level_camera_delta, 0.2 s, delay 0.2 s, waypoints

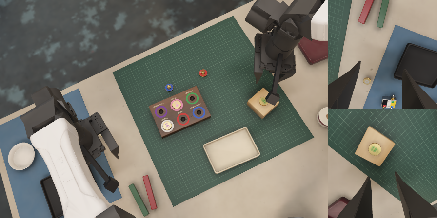R 184 770 329, -7 100 5, -99 -8 10, 44. L -233 745 113, 4 100 -4, -84 1 -54, 75. Camera 853, -11 94 32, 99 11 0

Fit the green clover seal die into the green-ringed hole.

R494520466498521499500
